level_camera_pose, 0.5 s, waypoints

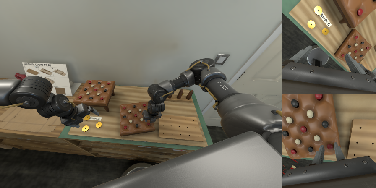R 56 640 318, -11 99 11, 98 9 17, 32. L -301 508 256, 12 97 22, 84 -21 49, 110. Base. Head -16 49. Camera 745, 0 75 66, 100 0 0
R514660330489599511598509517032 L425627314512597522584479549110 B500500500 E500500

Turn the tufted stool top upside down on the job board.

R515657336460584537590528533078 L445639324525586545591464518110
